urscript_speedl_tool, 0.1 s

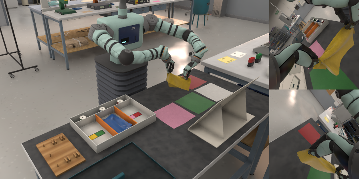R 245 695 1467, 1 100 0, 77 0 64, 0, tips 13 31 105, 16 41 105, 4 39 104. L 347 692 1363, 0 100 0, 76 0 64, 0, tips 13 -36 103, 16 -47 104, 4 -46 104. Base. Camera 856, 0 50 87, 100 0 0

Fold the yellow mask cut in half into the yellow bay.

speedl(in_tool([-0.003, 0.009, -0.001, 0.00, 0.00, 0.00]), a=5) # right
rq_move(255) # right
set_thumb([0.000, 0.000, 0.000]) # right
set_index([0.000, 0.000, 0.000]) # right
set_middle([0.000, 0.000, 0.000]) # right
speedl(in_tool([0.000, 0.010, 0.002, 0.00, 0.00, 0.00]), a=5) # left
rq_move(255) # left
set_thumb([0.000, 0.000, 0.000]) # left
set_index([0.000, 0.000, 0.000]) # left
set_middle([0.000, 0.000, 0.000]) # left
set_base([0.000, -0.036, 0.00])
